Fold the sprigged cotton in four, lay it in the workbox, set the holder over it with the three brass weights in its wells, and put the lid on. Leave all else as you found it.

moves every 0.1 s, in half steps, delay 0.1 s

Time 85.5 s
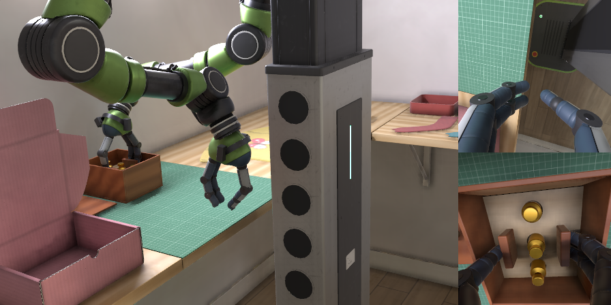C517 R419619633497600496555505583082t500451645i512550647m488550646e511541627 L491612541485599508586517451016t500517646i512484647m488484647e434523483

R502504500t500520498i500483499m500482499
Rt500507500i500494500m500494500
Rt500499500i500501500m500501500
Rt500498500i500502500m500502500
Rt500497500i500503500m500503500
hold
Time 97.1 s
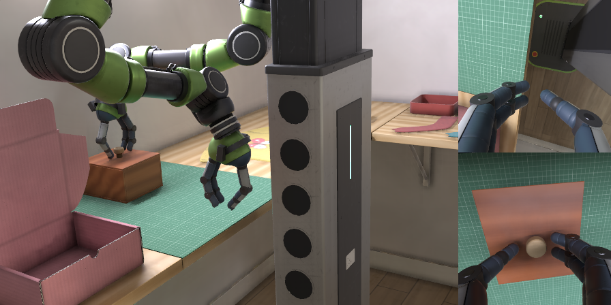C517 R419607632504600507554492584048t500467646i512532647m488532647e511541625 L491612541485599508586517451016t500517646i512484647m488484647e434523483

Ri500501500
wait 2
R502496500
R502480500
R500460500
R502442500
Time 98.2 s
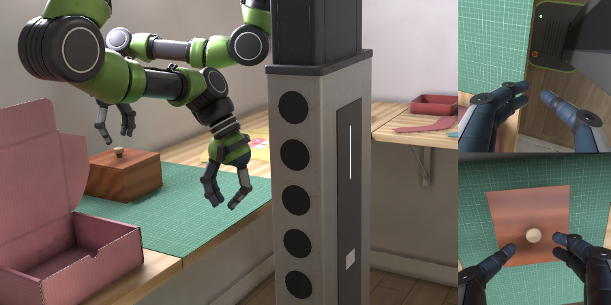C517 R422594632504600507554492584050t500466646i512533647m488533647e516542624 L491612541485599508586517451016t500517646i512484647m488484647e434523483

R617492481
R629504478
R628506482
R626504486
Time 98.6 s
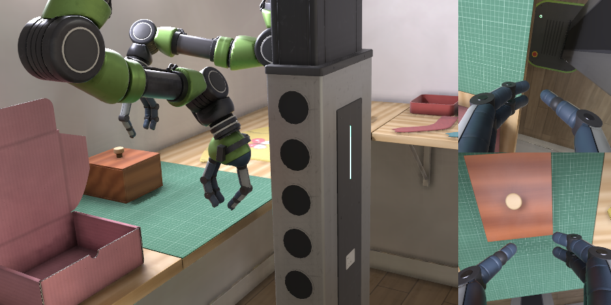C517 R442592629503600507554492584050t500466646i512533647m488533647e536544620 L491612541485599508586517451016t500517646i512484647m488484647e434523483

R620500489
R600500489
R576502490
R544502495
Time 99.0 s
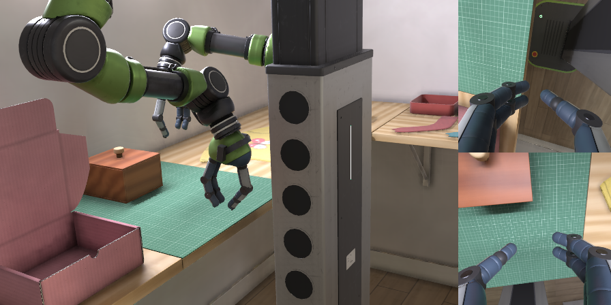C517 R462593627503600507554492584050t500466646i512533647m488533647e554541615 L491612541485599508586517451016t500517646i512484647m488484647e434523483

R522502497500500498500
hold
hold
R500500500
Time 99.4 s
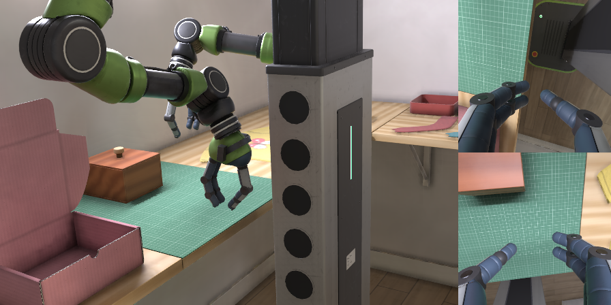C517 R466593626504600507554492584050t500466646i512533647m488533647e556541614 L491612541485599508586517451016t500517646i512484647m488484647e434523483

hold
hold
hold
R500500500
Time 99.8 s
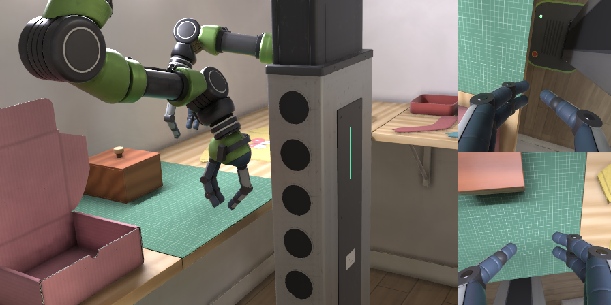C517 R466593626504600507554492584050t500466646i512533647m488533647e556541614 L491612541485599508586517451016t500517646i512484647m488484647e434523483

hold
hold
hold
hold
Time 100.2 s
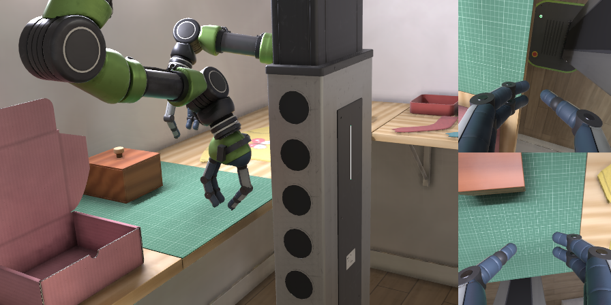C517 R465593626504600507554492584050t500466646i512533647m488533647e555541615 L491612541485599508586517451016t500517646i512484647m488484647e434523483

hold
hold
hold
hold
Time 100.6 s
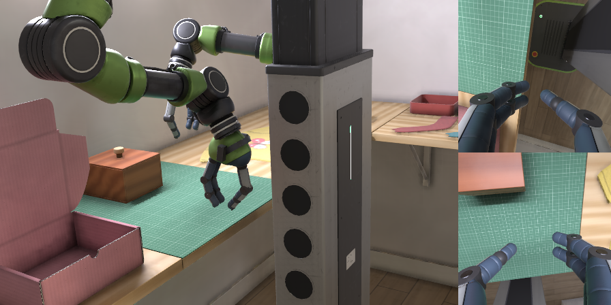C517 R465593626504600507554492584050t500466646i512533647m488533647e555541615 L491612541485599508586517451016t500517646i512484647m488484647e434523483

done
